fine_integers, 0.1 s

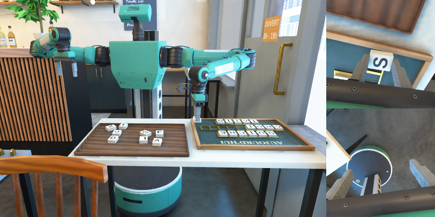R 387 -299 255, 0 0 -100, -18 -98 0, 110. L 413 427 74, 1 0 -100, -96 -28 -1, 43. Base. Camera 1423 530 429, -92 -25 -30, -26 97 -1
38676,-29921,25462,-31254,2902,2,11000,41302,42671,7364,-25111,18757,-97,4295,0,0,0

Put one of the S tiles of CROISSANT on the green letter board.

38686,-29928,25462,-31252,2903,8,11000,40162,48281,7305,-24949,18985,-87,3400,-7,7,1
